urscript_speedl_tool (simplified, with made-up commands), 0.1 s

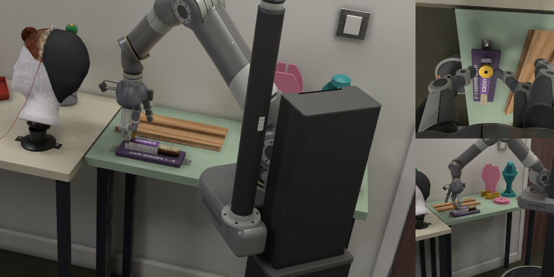R -148 982 1746, 0 100 0, 22 0 98, 37, tips 0 -31 176, 30 109 169, 0 29 178, -30 107 170. Base. Camera 1059, 5 49 87, 100 -9 0

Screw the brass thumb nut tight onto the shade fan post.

speedl(in_tool([-0.080, -0.061, -0.009, 0.00, 0.00, 0.00]), a=5)
rq_move(193)
set_thumb([0.000, 0.000, 0.000])
set_index([0.000, 0.033, -0.029])
set_middle([0.000, 0.000, 0.000])
set_ring([0.000, 0.044, -0.034])
set_base([0.000, 0.000, 0.00])
